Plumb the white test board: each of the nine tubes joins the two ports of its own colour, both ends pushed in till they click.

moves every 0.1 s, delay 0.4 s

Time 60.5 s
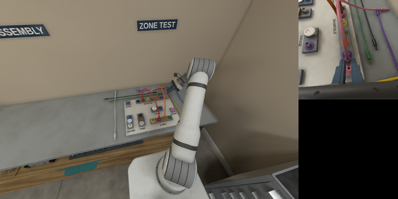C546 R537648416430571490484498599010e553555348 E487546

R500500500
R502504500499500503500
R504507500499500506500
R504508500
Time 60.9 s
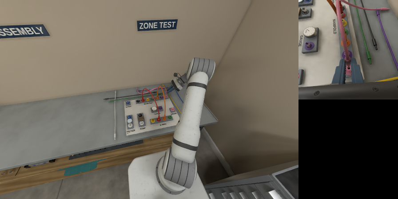C546 R537648416430571490484498599010e553555348 E487546

R501506500
R499506500
R499507500
R500510500
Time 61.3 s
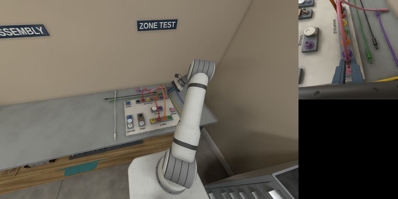C546 R538651416427567490485499599010e555558349 E487546

R499512499
R499515499
R499516499500500499500
R498516500
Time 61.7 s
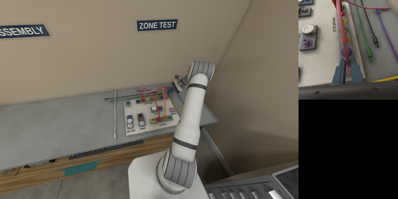C546 R538653416426567490484498599010e556560351 E487546

R498514500
hold
R498513500
R498510500
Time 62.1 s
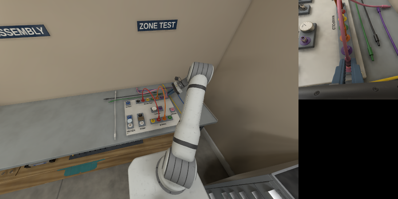C546 R538656416425566490485497599010e556562352 E487546

R499507500
R499506500
hold
hold
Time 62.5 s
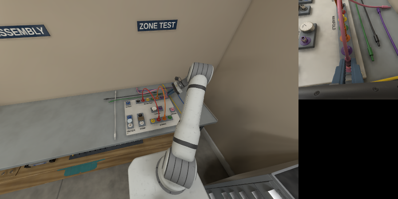C546 R538656417425565490484497599010e557562353 E487546

R500502500
R500500500500500499500
R500499500
hold
hold
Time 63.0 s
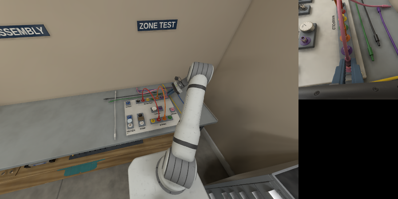C546 R538656416426566490484498599010e556562352 E487546

R500499500500500500514
hold
hold
hold
hold
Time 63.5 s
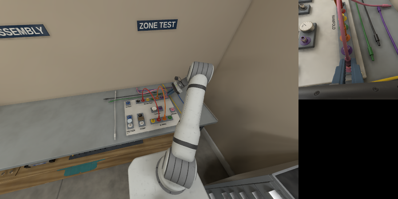C546 R538656416426567490484498599010e556561352 E487546

hold
hold
hold
R511491501500500500503
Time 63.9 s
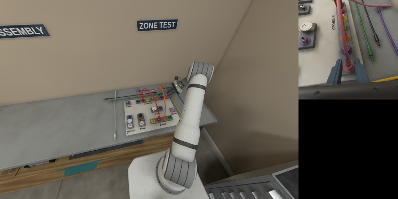C546 R538656416426567490484498599024e556561352 E487546

R522482503499501500500
R524477506495506498500
R518479508489512496500
R504485510484519494500
R493493511480524493500
R485497511479526493500
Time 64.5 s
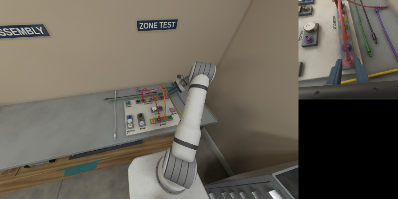C546 R544651417426567490486500599027e558561351 E487546

R483498511479527493500
R483498510480528493500
R482498510480528494500
R481498510481529495500
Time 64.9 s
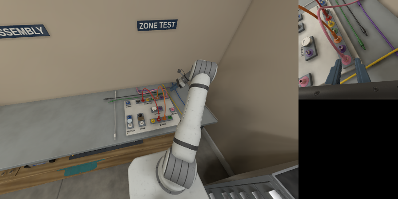C546 R546646421430571493511521597027e557558349 E487546

R480499511482530496500
R479499511482530497500
R478499511482530497500
R477499511483531498500
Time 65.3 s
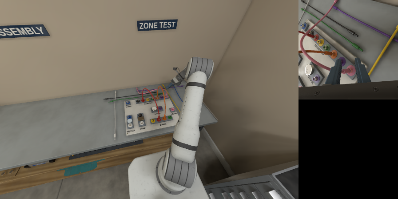C546 R537645426436577499555546570027e552555348 E487546

R476499511484531499500
R476499511485531499500
R475499511485532500500
R474499510486532501500
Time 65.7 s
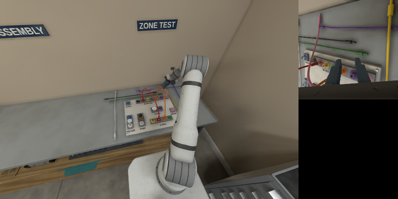C546 R528645430442581506579555525027e545552348 E487546

R473499510486532502500
R473500509487532503500
R472500509487532503500
R471500508488533504500
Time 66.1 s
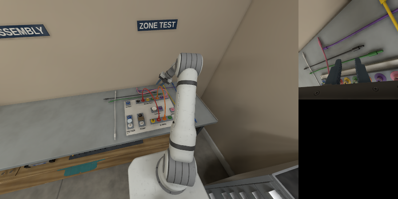C546 R517644435447584513580555474027e539550347 E487546

R470500508488533505500
R470501506489533507500
R471502505489533507500
R471502505490532508500
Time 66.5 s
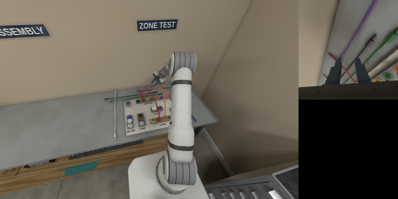C546 R505644439452585521555547431027e531548346 E487546

R470502505490532509500
R471504503491532510500
R471505502491532510500
R471505503491532511500
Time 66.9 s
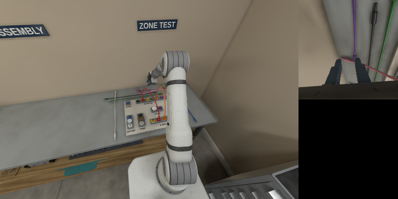C546 R493645442457585529511537408027e524547345 E487546

R471507503492532512500
R473511502493530512500
R475513501494527512500
R481516502495520510500
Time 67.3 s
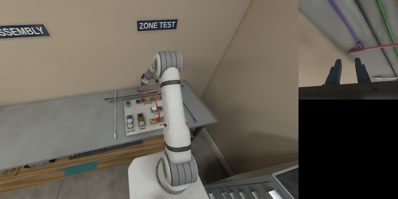C546 R480647443461584537462522410027e517547344 E487546

R487517502497513506500
R494511501499506503500
R498503500500502501500
hold
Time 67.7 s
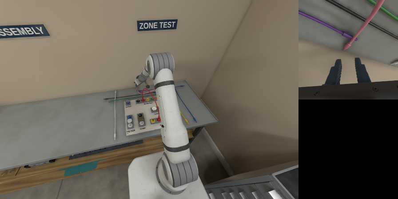C546 R469652444464582545426504433027e510548344 E487546

hold
R500508505
R501517509499501499500
R501523510
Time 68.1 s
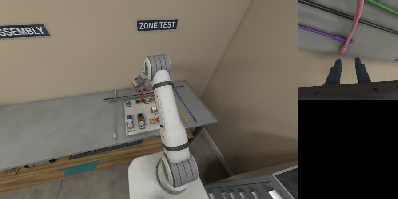C546 R467656445464581547420500439027e507551346 E487546

R499522508499501500500
R499518504500501500500
R500513502
R500506500
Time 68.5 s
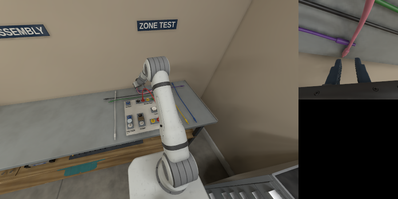C546 R467661447466582546420500440027e506554348 E487546

hold
hold
R500500500500500500473
hold
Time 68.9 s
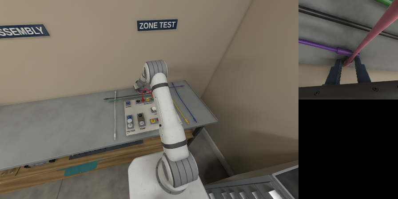C546 R467667449466582546419500441027e505560352 E487546

hold
hold
hold
hold
hold
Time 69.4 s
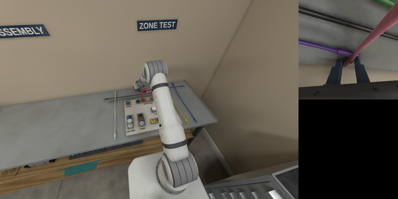C546 R467668449466582546419500441025e505560352 E487546

hold
hold
R503487498499497499500
R508473496497492498500
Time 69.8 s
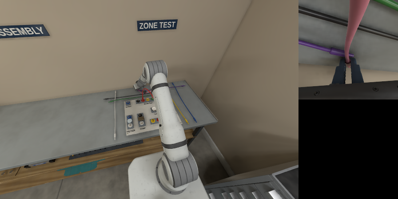C546 R467668449466582546419500441010e505560352 E487546

R517465492495484495500
R524466488493478493500
R529470486493474492500
R530474484493473491500
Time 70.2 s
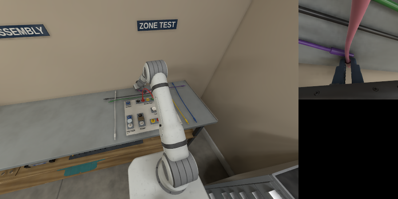C546 R467667449466582546420500440010e506559352 E487546

R530478484494472490500
R531481484495472489500
R532483484496472489500
R532483483498472489500
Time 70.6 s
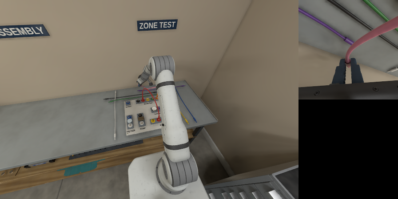C546 R476652444463589528441500419010e513553349 E487546

R532485483499472490500
R533486482500472490500
R534488481500472490500
R535488480501471491500
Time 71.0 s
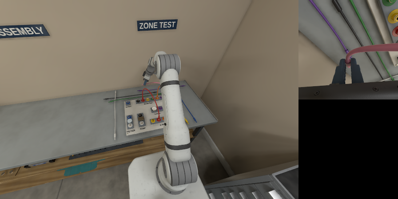C546 R488644438468594509474500404010e518551348 E487546

R537488479502471492500
R538489478503472493500
R539490477504472493500
R540491476504471494500
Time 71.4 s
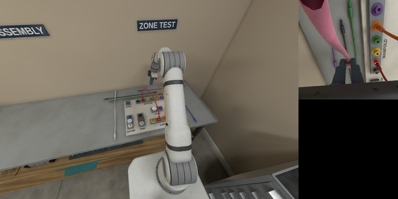C546 R503637430483599497520500402010e521547345 E487546

R541492474504471495500
R540494473504471496500
R539495473505471496500
R537497473506471496500
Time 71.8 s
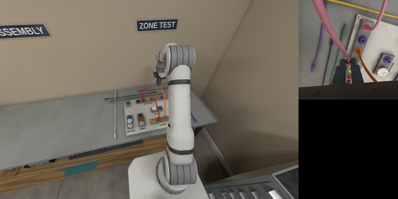C546 R520633421496600497559500419010e525538336 E487546

R534499472507471497500
R530500472508472497500
R524501473510472498500
R518502475511473499500
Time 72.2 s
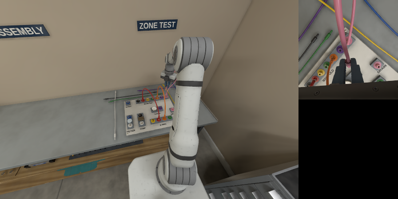C546 R537630410502600504588500452010e531530324 E487546

R511504477513474500500
R506505479514475501500
R501506482515477503500
R498507484514479504500
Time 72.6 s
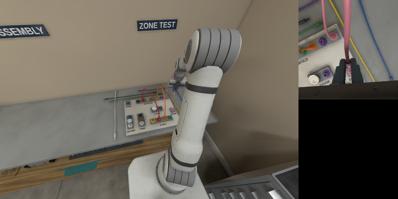C546 R550630398501599517600500492010e535522310 E487546

R496509486514481505500
R494510487514481506500
R493511487514481507500
R491517488514481508500
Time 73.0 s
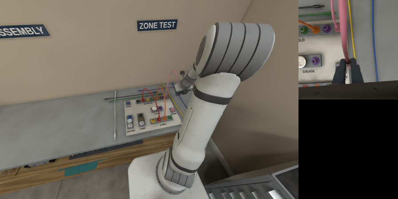C546 R553632389489593535596500528010e537519299 E487546

R490523489514482509500
R493525493511487507500
R496523496506493505500
R498514499503497502500
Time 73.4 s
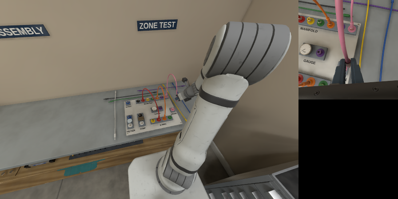C546 R551637382470583547585500553010e541519298 E487546

R499505500
hold
hold
R498503498
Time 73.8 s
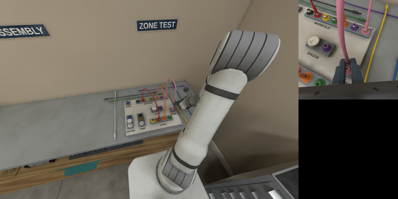C546 R548647379452571551573500568010e551524309 E487546

R496506497
R497508498
R499508499
R500508500
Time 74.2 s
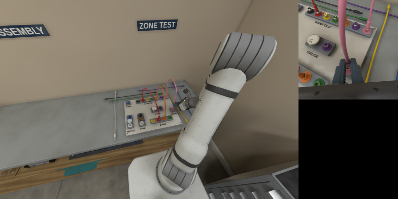C546 R547648379452570552573499569010e552525310 E487546

R500508500
R500509501
R500512500
R499515500499500499500
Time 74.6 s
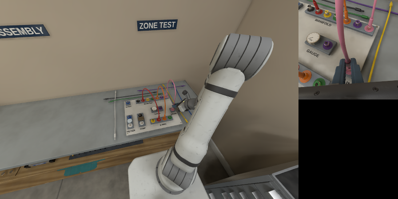C546 R546651378452570552573499569010e553526312 E487546

R499515501498500499500
R499515501
R499514501
R498514501497500498500
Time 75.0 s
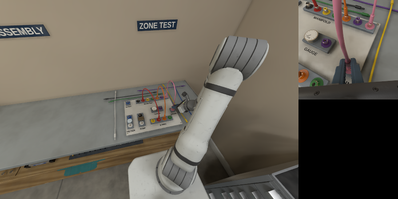C546 R546654378451570552573499569010e555528315 E487546

R498513501
R499510501497500498500
R499507500
R499506500
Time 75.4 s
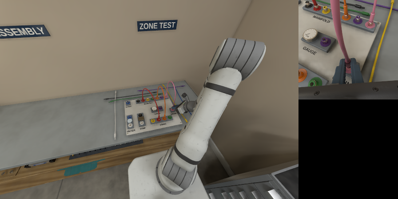C546 R546656379451569553573499569010e556530318 E487546

hold
hold
R500503500
R500500499499500499500
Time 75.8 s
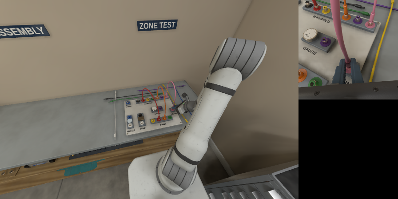C546 R546656378451569552573499569010e556529317 E487546

R500499499
hold
hold
R500499499500500500514
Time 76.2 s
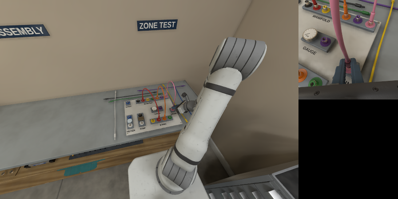C546 R546656378451570552573500569010e555529316 E487546

hold
R500500499
hold
hold
hold
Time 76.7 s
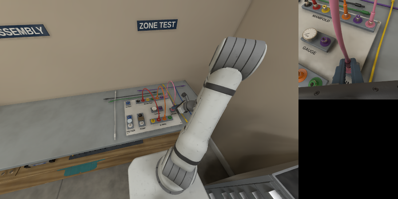C546 R546656378452571552573499569010e555529316 E487546

R507491492
R515482486499499500500
R522476489498498496500
R524476502496496492500
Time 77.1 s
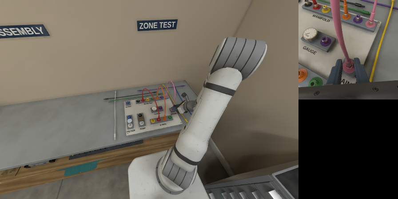C546 R546656378452571552573499569024e555529316 E487546

R520483523494494486500
R515492540492492481500
R511498550491491479500
R510499552491491479500
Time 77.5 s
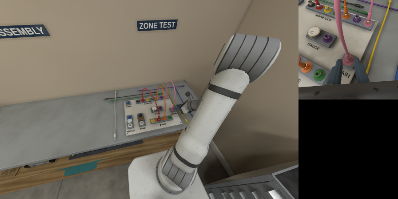C546 R552649374453572550572499570024e554525309 E487546

R509500551491491478500
R507501551491491478500
R505502551491490477500
R505503551491490476500
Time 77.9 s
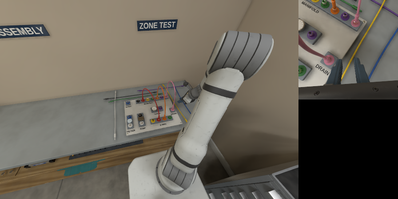C546 R559645388468587537562490578024e549525311 E487546

R502504551490490475500
R498504550490490474500
R492505548489489473500
R486505544489488473500
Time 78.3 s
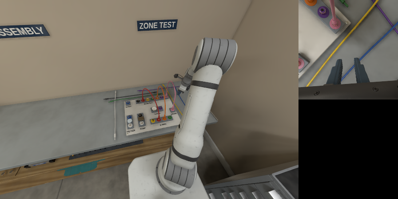C546 R562645411493597522545483588024e544532326 E487546

R474506534489488473500
R463506522490489475500
R454504506492491479500
R452503493494494484500
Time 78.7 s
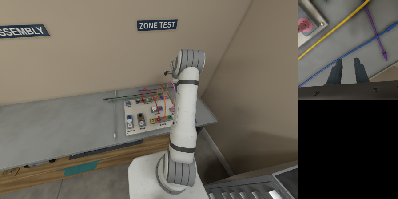C546 R561646433527596509524484596024e536547345 E487546

R452504483496495489500
R453506479497496492500
R457507477497498494500
R463510478498499496500
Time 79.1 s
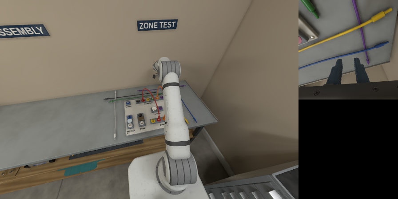C546 R549649443556583503505493600024e520562356 E487546

R475514483499499498500
R487515488499499499500
R495510494
hold
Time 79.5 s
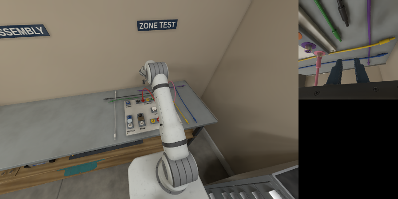C546 R526651435569572503497499600024e506563354 E487546

R500500500
hold
R501501500500501500500
R506507501500505500500
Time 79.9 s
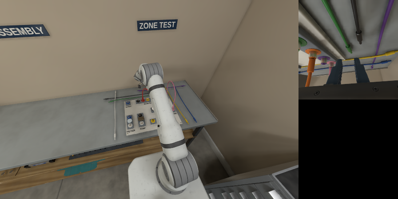C546 R519657429571571503496500600024e501564353 E487546

R512514502500510500500
R515520502500510500500
R514521501500507500500
R509517500500504500500
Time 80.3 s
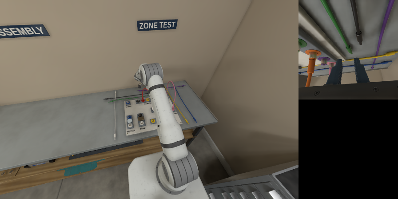C546 R519657430571571502497500600024e501564354 E487546

R505513500500502500500
R502507500
hold
hold
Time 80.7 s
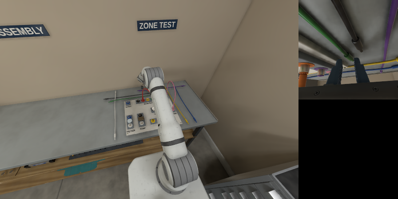C546 R525665430570571493510500600024e503572359 E487546

R500502500500500500476
hold
hold
R501502501
hold
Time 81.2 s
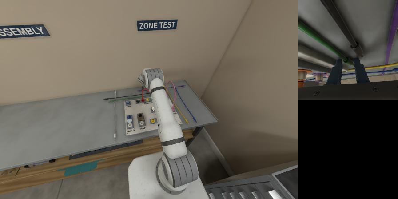C546 R525667430570571492511500599024e504574360 E487546

hold
hold
hold
R499489501501499502500
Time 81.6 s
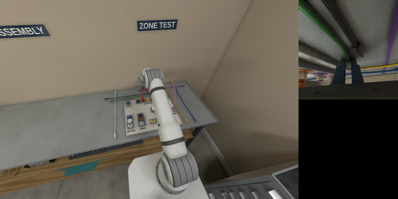C546 R525667430571570492511500599010e504574360 E487546

R495475502501498505500
R485467503501496512500
R475470505501493519500
R469478508501489523500
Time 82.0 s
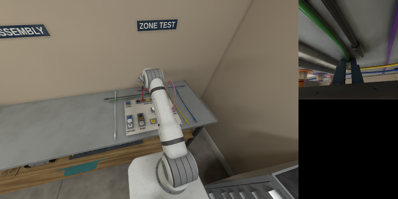C546 R525667430571570492511500599010e504574360 E487546

R467485508500486525500
R468488508499484525500
R469488507498483524500
R471488505496482523500
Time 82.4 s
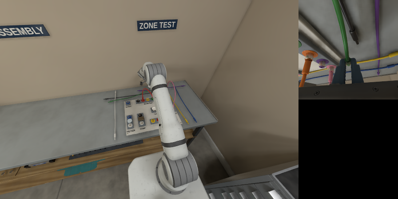C546 R519656432558581497505500600010e506563354 E487546

R474487504495480522500
R477486502494479520500
R480485500492479519500
R483486496490478518500
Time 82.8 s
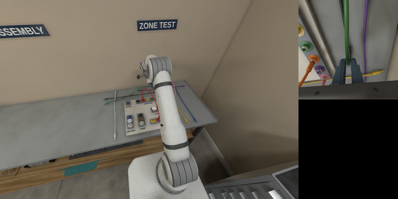C546 R505650435526596505483500598010e509554349 E487546

R488488493490478517500
R494489488489478516500
R499490483487478515500
R505493478485478514500
